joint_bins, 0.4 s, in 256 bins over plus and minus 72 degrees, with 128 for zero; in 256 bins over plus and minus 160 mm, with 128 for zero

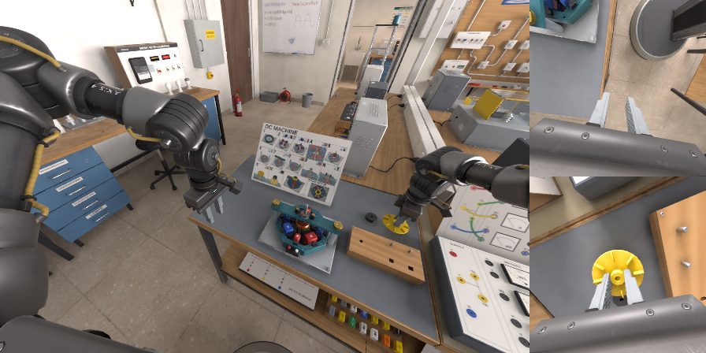R joints 95 32 -124 58 -64 19 54, 635 -410 58, 1 0 -100, -91 41 -1, 22. L joints 121 33 -114 129 -69 16 -105, 421 220 217, 0 1 -100, -94 34 0, 29. Torso joints 726. Base. Camera 134 16 631, 75 15 -65, 19 -98 0

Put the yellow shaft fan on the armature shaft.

137 126 136 155 120 120 149 0 128 128 128 128 128 128 128 66 127 128 128 128
